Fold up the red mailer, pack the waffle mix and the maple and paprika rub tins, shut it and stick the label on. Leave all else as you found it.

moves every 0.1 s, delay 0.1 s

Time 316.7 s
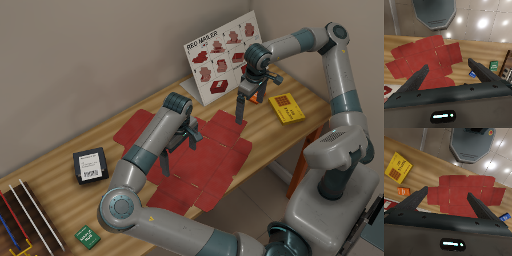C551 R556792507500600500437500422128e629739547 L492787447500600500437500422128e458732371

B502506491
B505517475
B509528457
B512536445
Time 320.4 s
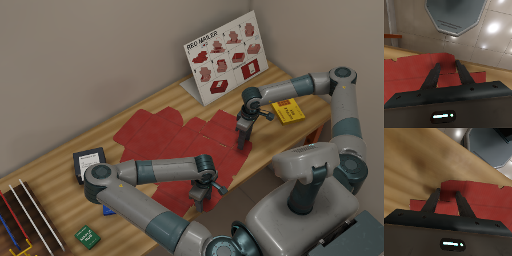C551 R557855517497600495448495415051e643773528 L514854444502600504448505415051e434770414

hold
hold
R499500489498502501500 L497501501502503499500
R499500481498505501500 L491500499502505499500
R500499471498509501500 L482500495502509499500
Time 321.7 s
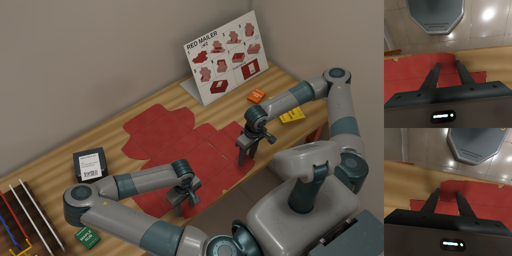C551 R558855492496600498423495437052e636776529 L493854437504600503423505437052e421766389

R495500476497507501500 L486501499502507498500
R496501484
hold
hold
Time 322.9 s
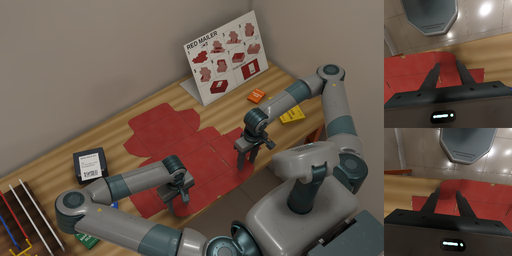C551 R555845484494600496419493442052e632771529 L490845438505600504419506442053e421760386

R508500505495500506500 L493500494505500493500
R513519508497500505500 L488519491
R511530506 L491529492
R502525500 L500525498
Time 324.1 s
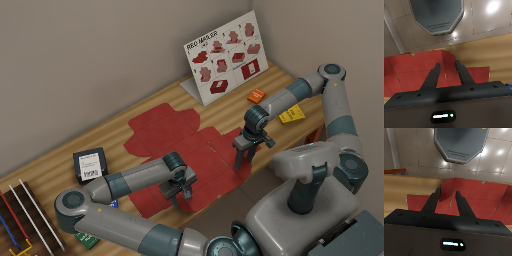C551 R550841480490599493419487443050e629770529 L496841442510599507419513443051e422758389

R462492472492500511500 L538492526508500489500
R464504472490500515500 L537504525511500485500
R468515475488500516500e506533498 L533515523512500484500
R477525482490500515500e515536497 L525525517510500486500
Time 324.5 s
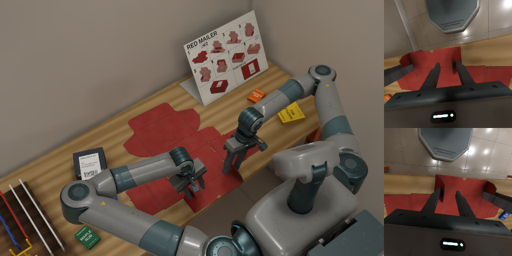C551 R537842471475595482422469445050e624776529 L509842451525595518422531445051e423765392

R485529488492500511500 L517529511508500489500
R492523494 L509523505
R498511497 L503512500
R504488503502500497500 L496488496498500503500
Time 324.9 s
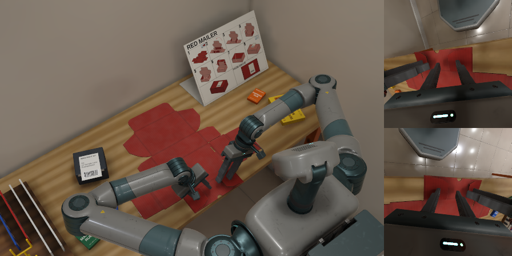C551 R533849468466591476426458447050e628784529 L513849454534591524426542448050e422775390

R509469509505500493500e495488503 L489470493495500507500e503465507
R514454519508500490500e488454503 L478454493492500511500
R518452528509500488500 L467452493492500512500
R522463542509500489500 L453463493492500511500
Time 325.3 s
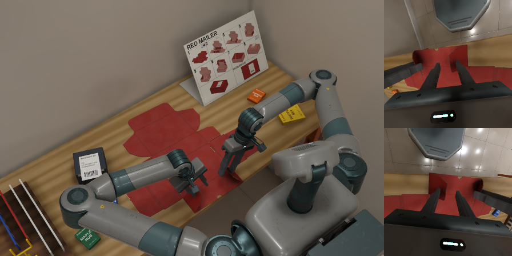C551 R537837474476596483422470445050e625772530 L506837452524596517422529445050e422761391

R524476555507500490500 L439476494493500509500
R528491564505500492500e534487497 L430491494494500508500e492489466
R530500568505500493500 L426500494495500507500
R533509568505500494500 L426509491495500507500
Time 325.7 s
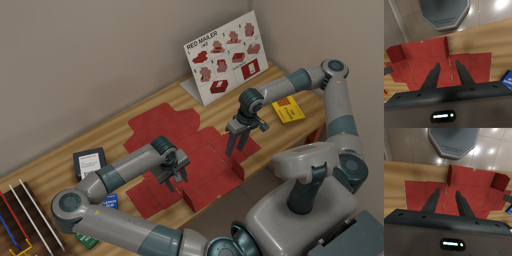C551 R546832495486598490420483443050e636765529 L483832451514598510420517443050e419755379

R535515565505500494500 L427516487496500507500
R536522562504500494500 L430522485496500506500
R535527556504500495500e527510495 L435528485497500505500e495513472
R526537540e519513496 L453537488498500504500
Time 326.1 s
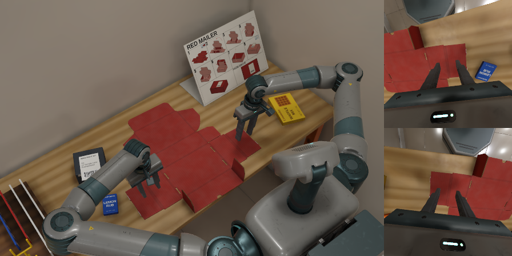C551 R558839517493600494419490442050e648768526 L458839446508600505419510443050e417760367

R516544523 L473543493499500503500
R507542509502500499500 L490541497
R501532502 L498532500
R498518498 L503518501
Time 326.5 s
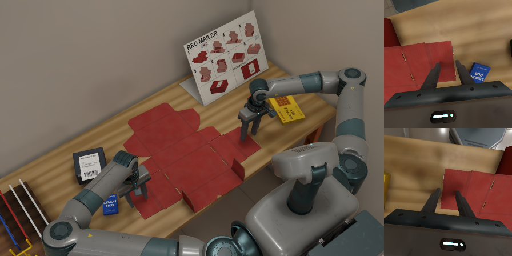C551 R562853524494600496419493442050e650774526 L451853445506600504418507443050e416766365

R496507495 L505507502
R495501495 L506501503
R494501494 L507501504
hold
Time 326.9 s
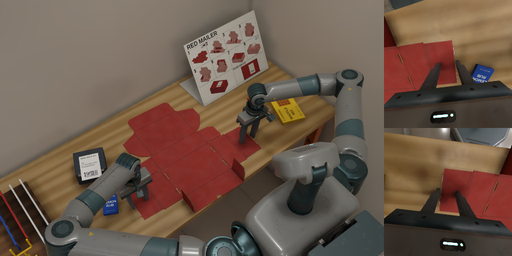C551 R561854523495600497419494442051e648775526 L452854445505600503418506442051e416767367

R496500496
hold
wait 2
R497496497 L504496502
R495491497 L504491503
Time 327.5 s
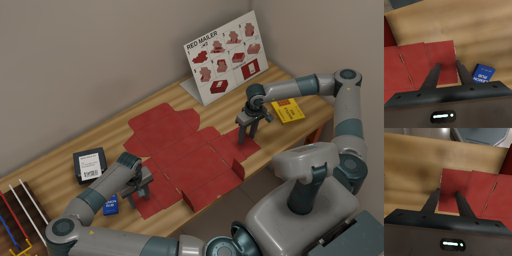C551 R560855522495600497419494442051e648775526 L452854446504600503419505442051e416767368

R493483495 L506484504
R492477493499500502500 L508477505e501488504
R490473490498500503500 L512474506503500497500e501486502
R487473489496500505500 L514473508504500495500e501489501
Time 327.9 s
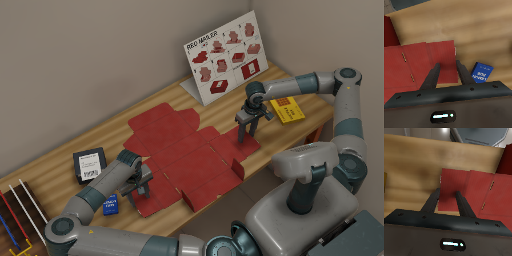C551 R559849522496600497418495442052e647772527 L453849447504600503419505442052e417763368

R485475488495500506500 L516475510505500494500
R487480489495500507500 L514480509505501494500
R500493498 L502492500504501495500
R514509508 L488508490
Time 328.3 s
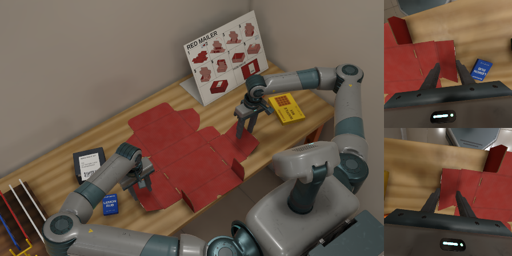C551 R556841520491599494419489443051e648769526 L456841449509599507419511442052e417761367

R518528512 L483527486
R514538509 L487538489
R503531501 L498532497
R495515495 L506515503
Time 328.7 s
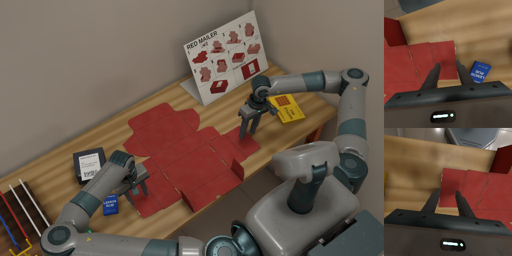C551 R561850523489599492419486443050e653775525 L451850445511599508419514443050e416767361

R491493493501500499500 L510493506500500501500e501494512
R492478492 L511478506499500502500e502486515
R487469489501500499500 L515469509499500502500
R481471484501499499500e476484507 L521470514
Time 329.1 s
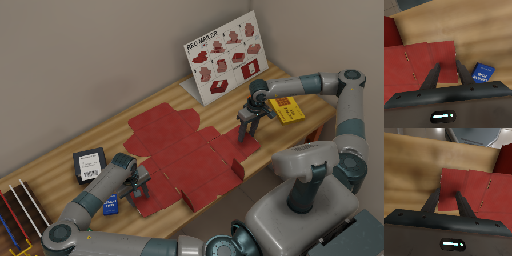C551 R559848522491599493419489443052e650773526 L453849447509599507419511442052e416764365

R473484479 L528484519500500500500
R467500476 L534500523
R470514478500500500500 L532514522500500499500
R474518480 L528517519500500500500
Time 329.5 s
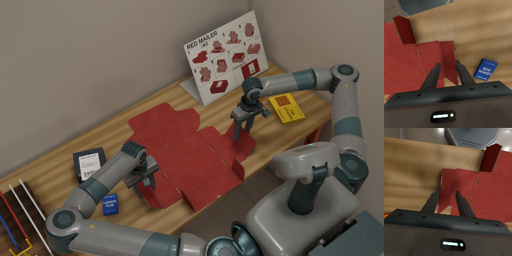C551 R550844516492600495419491442050e638771528 L462844453507600505419509442051e418762377

R480504483502500498500 L522504513499500502500
R484485487503500497500 L517485510498500504500
R483470486504500495500 L518470511497500506500e514476535
R479465483505500493500 L522466514495500507500
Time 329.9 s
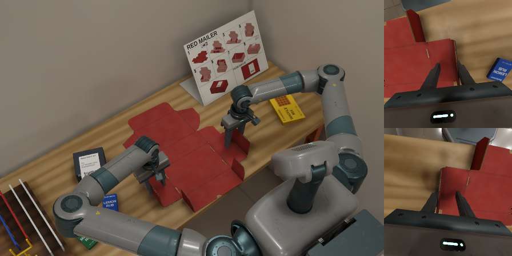C551 R543844511496600497418495442051e628769530 L469844458504600503419505442051e421759387

R475470481506500492500 L526471518494500508500
R475478482506500492500 L526479518494500508500
R482488486504500495500 L519488513
R492495494e484493498 L509495506
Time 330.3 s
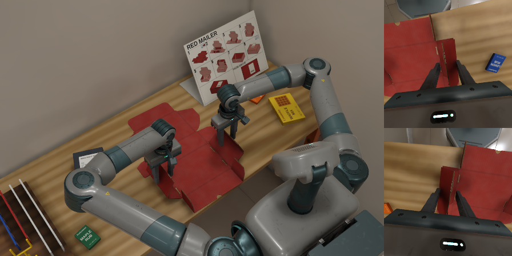C551 R536834505506600504418508443050e610762529 L477834463494600495419492442051e429751403

R510503507498500503500e519503502 L491503493503500497500
R527507518495499507500e551511504 L474507481505501493500
R544503531494500509500e576512502 L456504468507500491500
R551495540494500509500e584509497 L446495464507500491500
